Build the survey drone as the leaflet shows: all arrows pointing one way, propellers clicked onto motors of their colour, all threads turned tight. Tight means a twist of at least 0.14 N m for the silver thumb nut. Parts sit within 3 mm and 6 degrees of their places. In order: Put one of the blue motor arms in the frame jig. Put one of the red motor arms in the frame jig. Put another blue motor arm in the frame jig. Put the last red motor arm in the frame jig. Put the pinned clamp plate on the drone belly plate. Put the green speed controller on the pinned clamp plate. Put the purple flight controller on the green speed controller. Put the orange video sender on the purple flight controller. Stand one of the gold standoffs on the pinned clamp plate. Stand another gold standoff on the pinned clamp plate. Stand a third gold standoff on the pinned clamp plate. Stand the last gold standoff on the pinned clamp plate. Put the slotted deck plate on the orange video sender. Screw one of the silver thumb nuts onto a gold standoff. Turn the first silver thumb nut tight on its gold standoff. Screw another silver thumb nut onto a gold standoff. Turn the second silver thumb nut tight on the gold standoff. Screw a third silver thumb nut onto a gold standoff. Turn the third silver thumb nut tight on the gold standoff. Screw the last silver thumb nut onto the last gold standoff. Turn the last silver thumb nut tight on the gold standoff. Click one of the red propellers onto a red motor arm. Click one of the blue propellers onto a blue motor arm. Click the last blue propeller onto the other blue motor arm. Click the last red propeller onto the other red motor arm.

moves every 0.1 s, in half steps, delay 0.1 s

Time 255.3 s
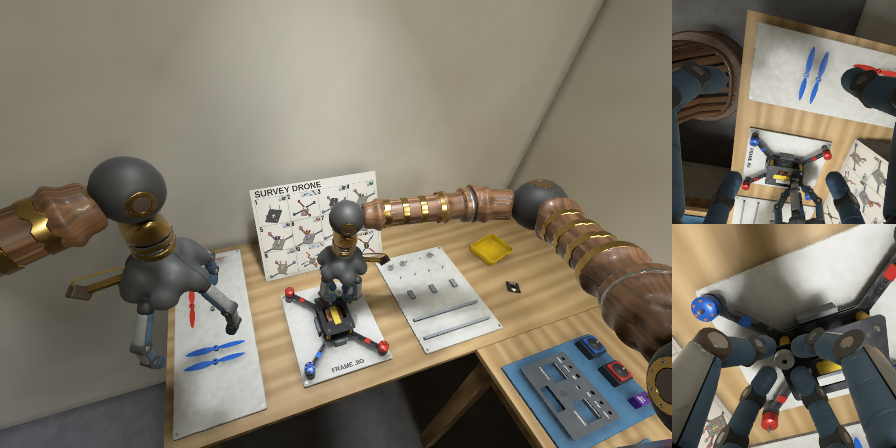C543 R510694387500600500442500418029t500475679i524499679m500524679r476500679e613604384 L437636330500600500403500523150t500585679i585500679m500415679r415500679e372571249

R503498498500404500500
R502498499500406500500e492476506
R502498499498406501500
R504498499500404500500e489476506
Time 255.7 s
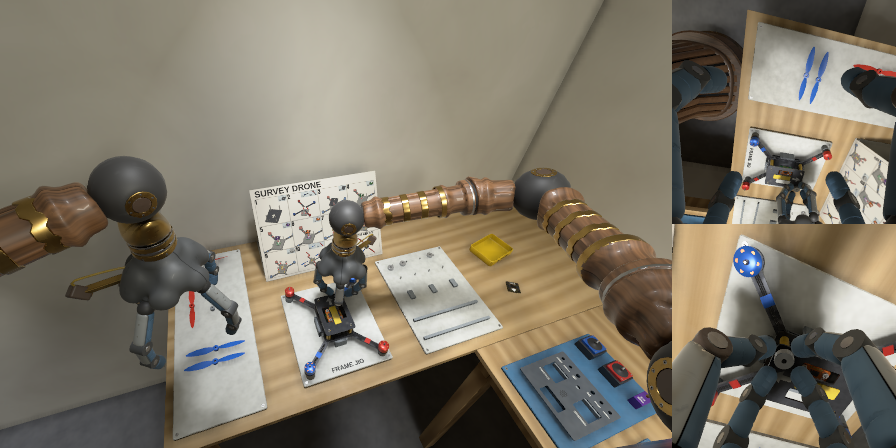C543 R510694387500600500512500401029t500475679i524499679m500524679r476500679e612599385 L437636330500600500403500523150t500585679i585500679m500415679r415500679e372571249

R504500499500404500500
R503498500500404500500e491478504
R502500499498404501500
R502500499500404500500e492484503
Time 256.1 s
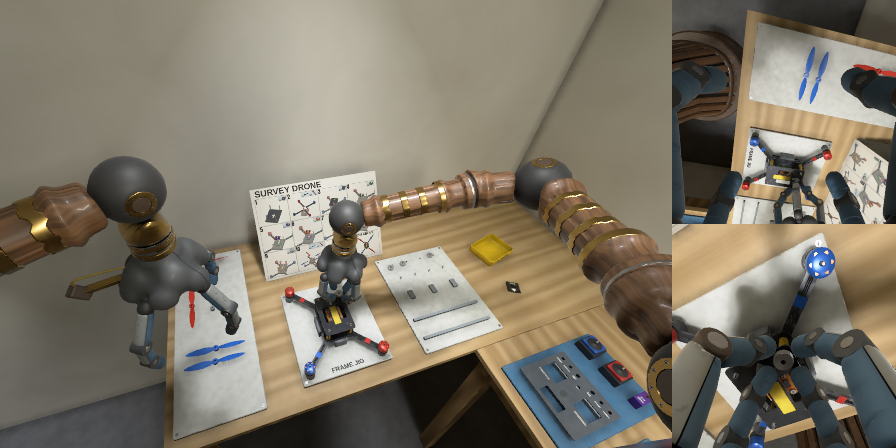C543 R510694387500600500576500435029t500475679i524499679m500524679r476500679e610594386 L437636330500600500403500523150t500585679i585500679m500415679r415500679e372571249

R503500498501416502500
R503498498501454502500
R504498499500486500500
hold
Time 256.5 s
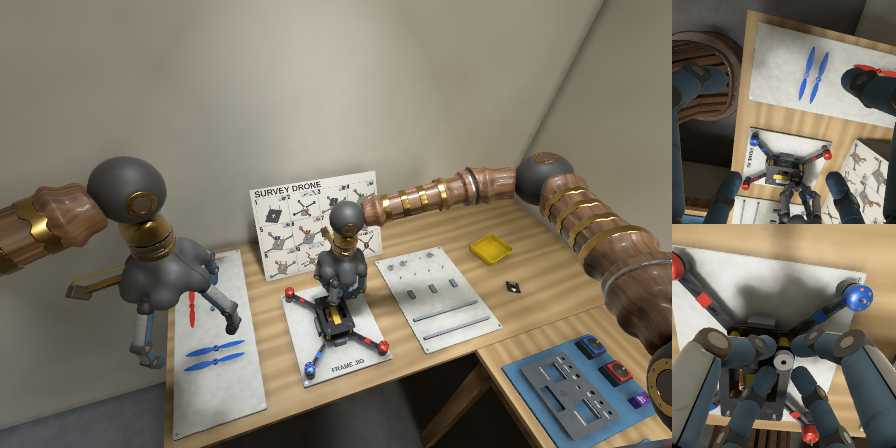C543 R511694387500600500595500470029t500475679i524499679m500524679r476500679e610592387 L437636330500600500403500523150t500585679i585500679m500415679r415500679e372571249

hold
R500500497500500500500t500504500i497501500m500496500r504500500
R500500497500498500500t500505500i496501500m500495500r505500500
Rt500505500i495500500r505500500
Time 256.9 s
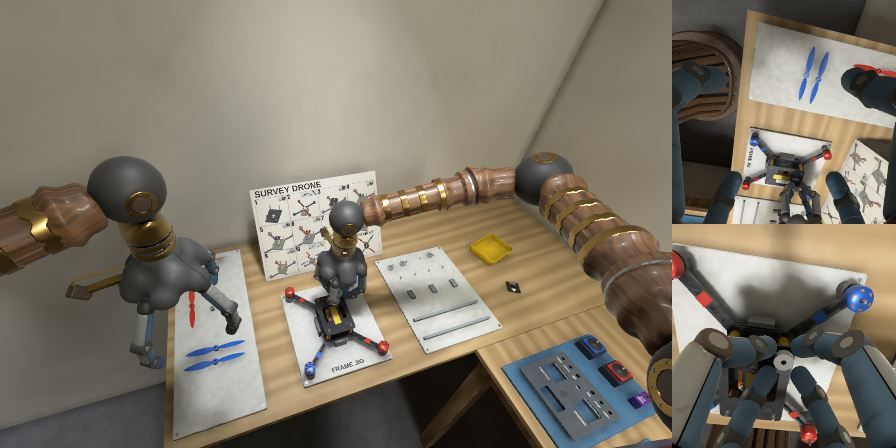C543 R510695387500600500595500470024t500478679i522500679m500522679r478500679e610592387 L437636330500600500403500523150t500585679i585500679m500415679r415500679e372571249

Rt500505500i495500500m500495500r505500500
R502498499500502500500t500505500i495500500m500495500r505500500
R502498499500510500500t500503500i495500500m500495500r505500500e496500501
R503500498500542500500t500502499i497500498m500496498r504500498e497506500
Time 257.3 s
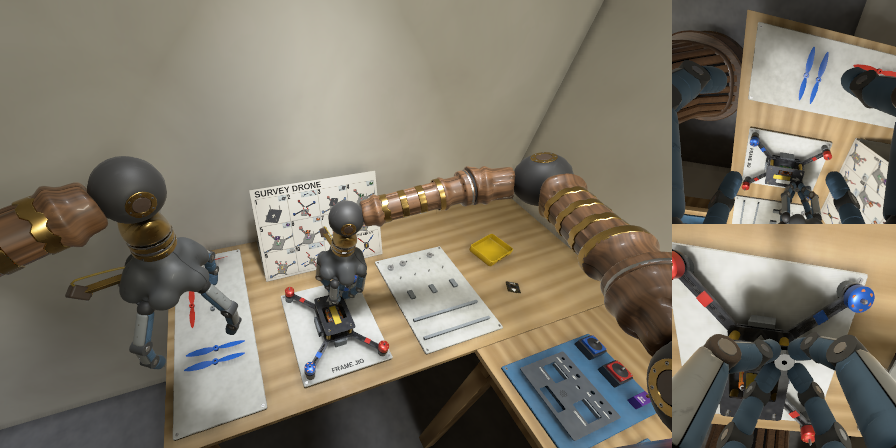C543 R510694387500600500594500467017t500482680i519500680m500519680r482500680e609592387 L437636330500600500403500523150t500585679i585500679m500415679r415500679e372571249

R503502498501578502500t500505497i492500495m500491495r508500495
R503502500501594502500t500508495i488501492m499488492r511499492e505524496
R504500499500596500500r511499493
R504498499500596500500i489502494e502524496
